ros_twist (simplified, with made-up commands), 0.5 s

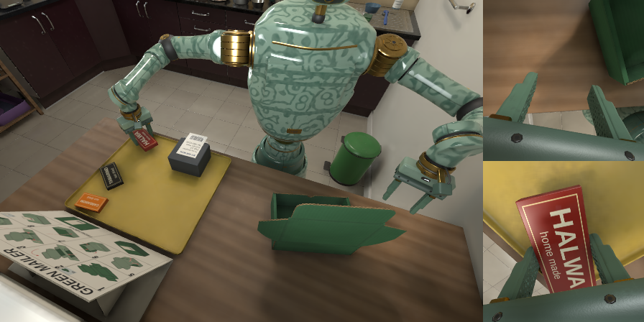R 218 -610 43, -1 0 -100, 75 -67 -1, 57. L 512 243 160, 18 -11 -98, -55 -84 -1, 60. Base. Camera 850 -179 702, -64 -3 -77, -7 100 2

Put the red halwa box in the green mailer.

right_twist: {linear: {x: 0.067, y: 0.130, z: 0.142}, angular: {x: 0.00, y: 0.00, z: -0.16}}
right_gripper: {position: 0.047}
left_twist: {linear: {x: 0.000, y: 0.000, z: 0.000}, angular: {x: 0.00, y: 0.00, z: 0.00}}
left_gripper: {position: 0.060}
cmd_vel: {linear: {x: 0.000, y: 0.000}, angular: {z: 0.000}}
